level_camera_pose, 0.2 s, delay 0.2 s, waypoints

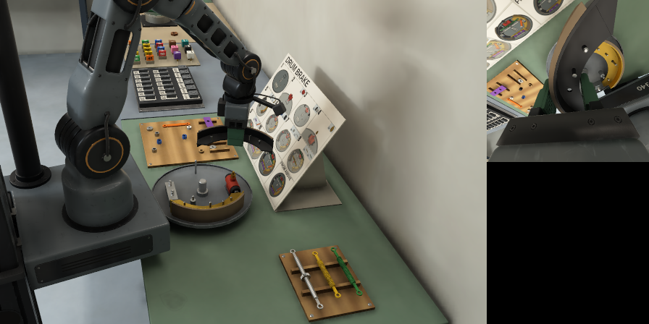R 24 623 1037, 1 100 -1, -9 -1 -100, 40. Base. Camera 807, 4 56 83, 100 -7 0
R506656509501600499491499400040 B500500500

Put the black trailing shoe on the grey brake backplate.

R486668519500600499520499402028
